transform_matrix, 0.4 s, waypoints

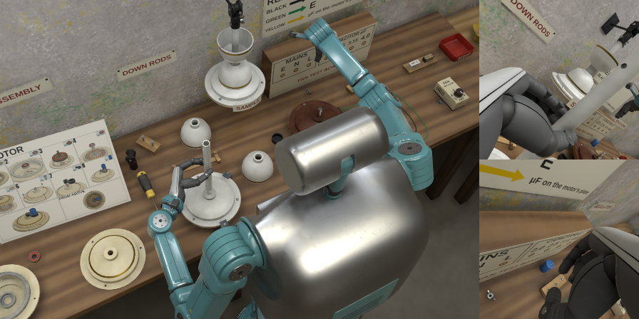R 620 -407 1094, 0 0 -100, 48 -88 0, 13, tips 17 27 106, 17 67 108, 6 44 74. L 407 127 1085, 0 -100 -3, -100 0 -1, 15, tips 15 -31 124, 21 -61 125, 4 -61 125. Base. Camera -373 444 2452, 47 -26 -84, -46 -89 1
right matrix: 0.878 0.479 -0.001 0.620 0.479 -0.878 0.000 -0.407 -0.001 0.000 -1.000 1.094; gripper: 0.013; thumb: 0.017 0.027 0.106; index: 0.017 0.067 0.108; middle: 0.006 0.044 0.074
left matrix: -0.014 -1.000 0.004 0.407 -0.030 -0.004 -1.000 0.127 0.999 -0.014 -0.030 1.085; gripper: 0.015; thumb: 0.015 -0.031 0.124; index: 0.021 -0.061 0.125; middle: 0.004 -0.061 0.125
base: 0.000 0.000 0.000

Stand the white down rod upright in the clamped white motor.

right index: 0.017 0.066 0.108; middle: 0.006 0.043 0.074
left matrix: -0.013 -1.000 0.004 0.407 -0.031 -0.004 -1.000 0.127 0.999 -0.013 -0.031 1.074; gripper: 0.001; thumb: 0.017 -0.049 0.118; index: 0.020 -0.051 0.121; middle: 0.004 -0.055 0.123
